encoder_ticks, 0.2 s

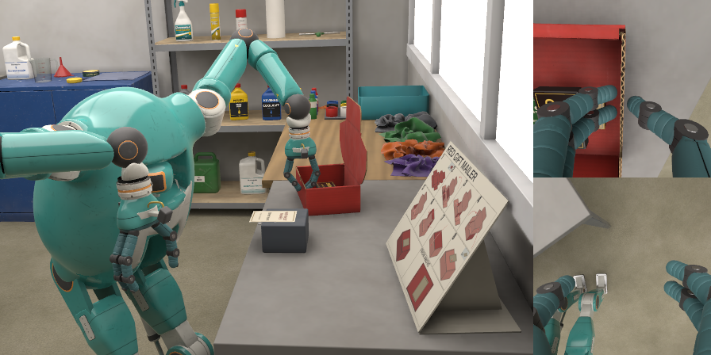R joints 95 99 -63 127 -81 83 -37, 415 -317 953, 12 0 -99, -1 -100 0, 92, tips 0 -58 145, 12 52 147, -12 52 147. L joints 78 135 -82 141 -84 56 -115, 254 442 870, 3 2 -100, -78 -63 -4, 9, tips 0 14 146, 12 -13 146, -12 -12 146. Torso joints 415. Base. Camera 1231 -1042 1463, -57 76 -30, 81 59 -4
3125,3179,1331,3493,1127,2994,1624,92,0,-58,145,12,52,147,-12,52,147,2936,3579,1113,3651,1089,2682,740,9,0,14,146,12,-13,146,-12,-12,146,415,0,0,2048

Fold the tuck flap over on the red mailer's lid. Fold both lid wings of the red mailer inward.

3125,3179,1331,3493,1127,2994,1624,76,0,-51,145,12,41,147,-12,40,147,2936,3579,1113,3650,1089,2682,741,23,0,21,145,12,-20,146,-12,-19,146,415,0,0,2048
